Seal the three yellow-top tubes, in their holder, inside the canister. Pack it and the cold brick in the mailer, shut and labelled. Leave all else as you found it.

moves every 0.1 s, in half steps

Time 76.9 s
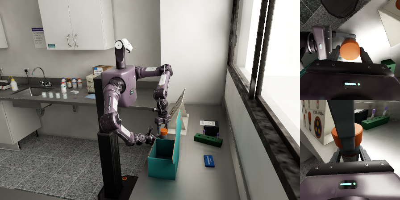C520 R519698591580529552554500416053e438623511 L516685589501600500586499550061e526586656

L500504504500604500500e490470490
L498498502500602500500
L498496502500602500500e485464489
L498496502500604500500
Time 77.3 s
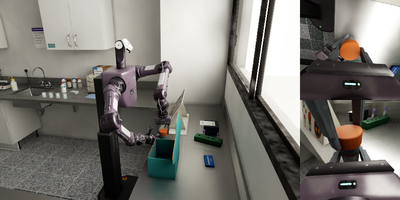C520 R519698591580529552554500416053e438623511 L516686589500600500599500485061e524579654

L498496502500604500500
L498496504500604500500e492486494
L496496504500604500500e500500500
L498496504500604500500
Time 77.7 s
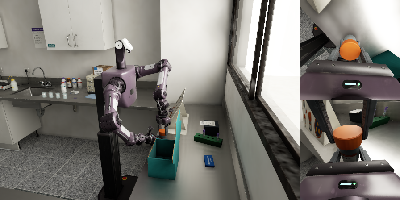C520 R519698591580529552554500416053e438623511 L516686589500600500559500419061e522576653

R500500500 L498496502500604500500e496496496
L496494502500604500500e502506500
L496494504500604500500e500502500
L498496504500604500500e498498498
